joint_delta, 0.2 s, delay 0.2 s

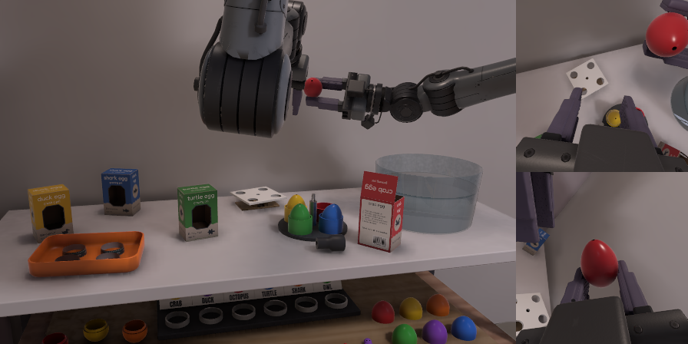R joints 20 25 -53 83 -9 26 -26, 517 45 277, 45 89 9, 48 -32 81, 39. L joints -12 11 -17 125 -5 -72 2, 448 138 258, 60 -15 -78, -38 -92 -12, 52. Torso joints 698. Base. Camera -522 402 371, 95 -21 -25, -21 -98 0

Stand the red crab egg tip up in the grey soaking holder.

R500500500500500500500461 L508499430536552612477500 B500500500
